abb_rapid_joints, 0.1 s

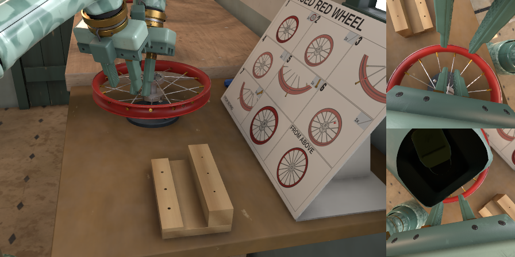R joints 98 -1 -68 73 -133 109 131, 538 111 127, 3 35 -94, 100 -8 1, 35. L joints 123 46 -112 98 -81 73 107, 543 168 87, 1 -42 -91, -100 8 -5, 14. Torso joints 223. Base. Camera 806 -490 406, -19 84 -50, 97 24 3
T_ROB_R: MoveAbsJ [97.8,-0.7,-67.6,73.3,-132.7,109.2,130.9], vmax, fine, tool0;
T_ROB_R: g_MoveTo 35.3;
T_ROB_L: MoveAbsJ [122.5,46.0,-112.1,97.8,-80.7,73.5,106.6], vmax, fine, tool0;
T_ROB_L: g_MoveTo 14.3;
Set_torso [223.4];
Set_base [0.0,0.0,0.0];

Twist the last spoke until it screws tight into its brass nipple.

T_ROB_R: MoveAbsJ [101.1,3.6,-66.3,77.3,-130.4,113.0,130.0], vmax, fine, tool0;
T_ROB_R: g_MoveTo 40.3;
T_ROB_L: MoveAbsJ [124.8,44.7,-111.5,95.2,-78.9,79.0,104.8], vmax, fine, tool0;
T_ROB_L: g_MoveTo 26.3;
Set_base [0.1,0.0,0.0];
